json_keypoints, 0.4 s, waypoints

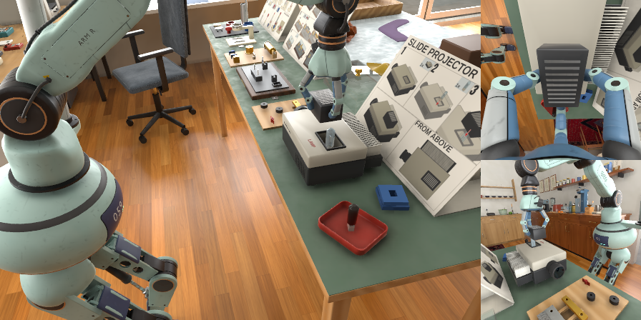R 601 101 179, 0 1 -100, 92 -38 0, 57, tips 0 -36 146, 33 20 146, -30 17 146. Base. Camera 375 -654 597, 0 80 -59, 100 -6 -7
{"arm": {"points": [600.4, 100.1, 298.7, 565.4, 115.4, 178.7, 636.3, 86.2, 178.8], "thumb": [0.0, -36.2, 145.8], "index": [32.7, 20.4, 145.9], "middle": [-29.6, 17.4, 145.6]}, "base": [0.0, 0.0, 0.000]}

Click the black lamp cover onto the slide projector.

{"arm": {"points": [606.4, 51.0, 273.2, 578.3, 63.9, 153.1, 635.4, 39.8, 153.2], "thumb": [0.0, -7.9, 134.4], "index": [-1.3, -3.6, 127.9], "middle": [3.3, -1.7, 127.3]}, "base": [-0.1, 0.1, 0.000]}
